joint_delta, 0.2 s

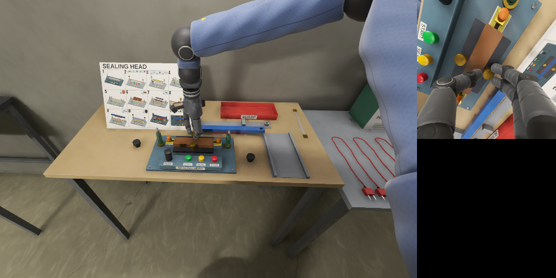R joints 112 18 -113 105 -70 16 156, 719 12 64, 0 0 -100, 94 33 0, 17, tips 0 -20 176, 15 19 178, -15 20 179. Torso joints 605. Base. Head -4 43. Camera 140 -9 575, 72 -5 -69, -7 -100 0

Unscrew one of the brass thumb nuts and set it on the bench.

R504500494501506503421496t500504500i500500499m500499499
